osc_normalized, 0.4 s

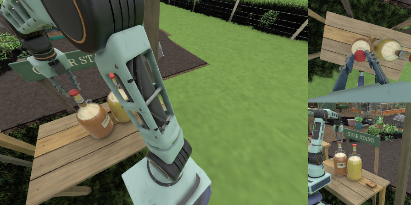R 533 195 418, 16 6 -99, 38 -92 1, 43. Base. Camera -17 90 783, 52 -37 -77, -58 -81 0

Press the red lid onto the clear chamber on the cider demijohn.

[-0.001, -0.003, -0.041, -0.006, 0.002, 0.000, 0.50, 0.000, 0.000, 0.000]
